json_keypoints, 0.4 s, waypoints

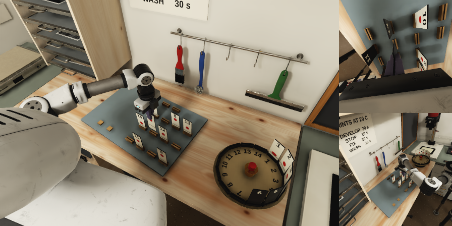R 669 48 151, 0 0 -100, 94 -34 0, 2. Base. Camera 119 -261 844, 63 25 -74, 31 -95 -5
{"arm": {"points": [669.7, 48.3, 270.7, 659.1, 52.1, 150.8, 679.8, 44.7, 150.7]}, "base": [0.0, 0.0, 0.000]}

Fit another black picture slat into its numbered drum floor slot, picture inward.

{"arm": {"points": [660.4, 24.1, 379.3, 653.0, 31.9, 259.4, 667.9, 18.5, 259.3]}, "base": [-0.6, 0.0, 0.000]}
